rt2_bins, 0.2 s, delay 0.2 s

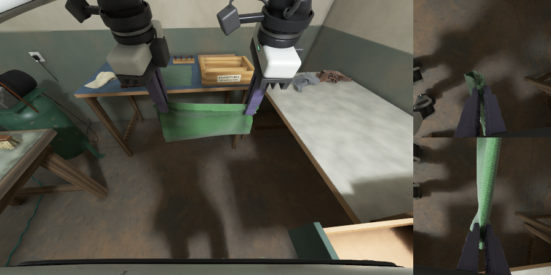R 450 -114 1110, 21 -1 -98, 98 -3 21, 9. L 458 115 1112, 21 -1 -98, 97 -12 21, 8. Base. Head 0 49. Camera 148 0 1333, 66 0 -75, 0 -100 0

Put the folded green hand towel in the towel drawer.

0 128 128 128 128 128 128 244 128 127 128 128 128 128 245 128 128 113 128 128
